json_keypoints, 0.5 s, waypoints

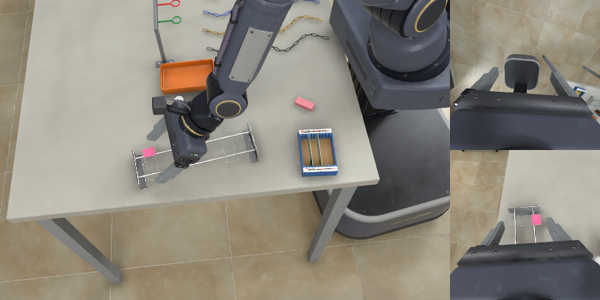R 124 -696 48, -2 -67 -74, -100 2 1, 88. L 445 -10 267, 0 0 -100, 0 -100 0, 110. Camera 575 -643 867, -46 9 -88, 26 96 -4
{"right": {"points": [126.8, -616.4, 136.9, 178.5, -697.6, 47.1, 70.2, -695.3, 48.0]}, "left": {"points": [445.4, -10.6, 386.9, 445.2, -75.3, 266.8, 445.2, 54.7, 267.0]}}

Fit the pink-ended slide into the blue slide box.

{"right": {"points": [126.3, -608.4, 112.6, 179.4, -694.0, 27.7, 71.0, -692.6, 27.7]}, "left": {"points": [445.6, -10.4, 386.3, 445.6, -75.3, 266.2, 445.5, 54.7, 266.4]}}
